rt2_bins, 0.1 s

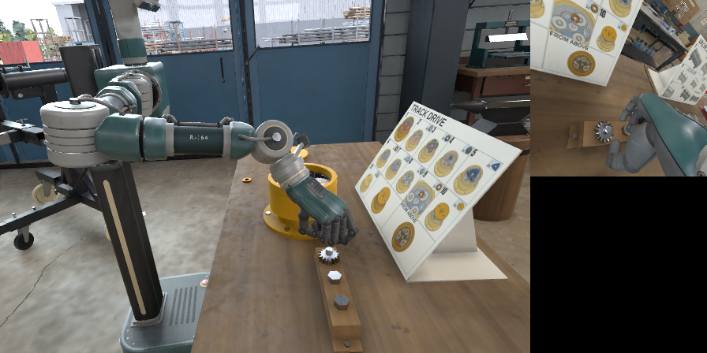R 469 -558 82, 0 1 -100, 78 -63 0, 20, tips 16 23 107, 17 71 108, 6 43 74, -10 40 66, -21 39 60. Base. Camera 305 -1056 453, 10 91 -40, 99 -13 -6

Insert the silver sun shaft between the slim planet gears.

0 129 128 126 128 128 128 204 128 129 128 128 127 128 128 128 128 128 128 128 128 128 128 128 128 128
